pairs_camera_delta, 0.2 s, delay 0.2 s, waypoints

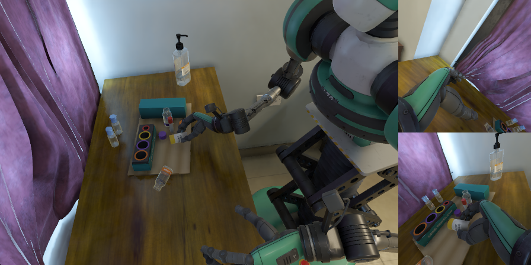R -56 10 948, -71 62 33, -27 -68 68, 24, tips 15 27 125, 24 65 125, 6 67 125, -10 43 56, -22 42 51. L 50 188 523, -72 -19 67, 63 -58 51, 91, tips 15 6 124, 21 -100 125, 4 -100 125, -12 -101 122, -28 -100 105. Base. Camera 1508, -6 -70 -72

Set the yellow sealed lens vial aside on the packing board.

R: position x=+2 y=+14 z=+15 rotation rx=-0.3 ry=+0.1 rz=+0.1 grip=-14 thumb thumb_x=+1 thumb_y=+14 thumb_z=-3 index index_x=-1 index_y=-4 index_z=-1 middle middle_x=+0 middle_y=-8 middle_z=-3 ring ring_x=+0 ring_y=+0 ring_z=+0 little little_x=+0 little_y=+0 little_z=+0 | L: position x=+0 y=+0 z=+1 rotation rx=-0.2 ry=+0.0 rz=+0.0 grip=+1 thumb thumb_x=+0 thumb_y=+0 thumb_z=+1 index index_x=+0 index_y=-1 index_z=+0 middle middle_x=+0 middle_y=+0 middle_z=+0 ring ring_x=+0 ring_y=+0 ring_z=+0 little little_x=+0 little_y=+0 little_z=+0 | base forward=+0 left=+0 turn_left=+0.0
